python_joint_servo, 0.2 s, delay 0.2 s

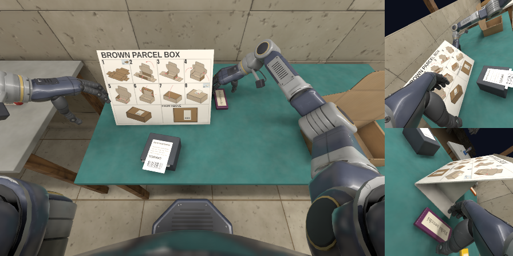R joints 26 70 -65 45 94 -75 -87, 634 -143 844, 21 2 -98, -5 100 1, 80, tips 15 -1 125, 21 94 126, 4 94 125, -12 94 122, -27 95 107. L joints 96 84 -76 108 119 -68 -35, 395 301 1002, 6 -19 -98, -69 70 -18, 85, tips 15 3 124, 21 -97 125, 4 -97 125, -13 -97 122, -28 -97 106. Torso joints 521. Base. Head 0 58. Camera 102 1 1367, 53 0 -85, 0 -100 0
right.servo_j([0.455, 1.215, -1.128, 0.785, 1.641, -1.317, -1.525])
right.gripper.move(0.080)
right.move_thumb(0.015, -0.001, 0.125)
right.move_index(0.021, 0.094, 0.126)
right.move_middle(0.004, 0.094, 0.125)
right.move_ring(-0.012, 0.094, 0.122)
right.move_little(-0.027, 0.095, 0.107)
left.servo_j([1.671, 1.469, -1.323, 1.883, 2.075, -1.189, -0.605])
left.gripper.move(0.085)
left.move_thumb(0.015, 0.003, 0.124)
left.move_index(0.021, -0.097, 0.125)
left.move_middle(0.004, -0.097, 0.125)
left.move_ring(-0.013, -0.097, 0.122)
left.move_little(-0.028, -0.097, 0.106)
torso.move(0.521)
base.move(0.000, 0.000, 0.000)
head.move(0.000, 1.011)

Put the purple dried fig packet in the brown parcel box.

right.servo_j([0.432, 1.165, -1.169, 0.730, 1.658, -1.246, -1.589])
right.gripper.move(0.054)
right.move_thumb(0.015, 0.020, 0.125)
right.move_index(0.021, 0.084, 0.127)
right.move_middle(0.004, 0.088, 0.125)
right.move_little(-0.028, 0.095, 0.107)
left.servo_j([1.672, 1.468, -1.324, 1.883, 2.074, -1.188, -0.606])
left.move_little(-0.028, -0.098, 0.106)
head.move(-0.002, 1.010)
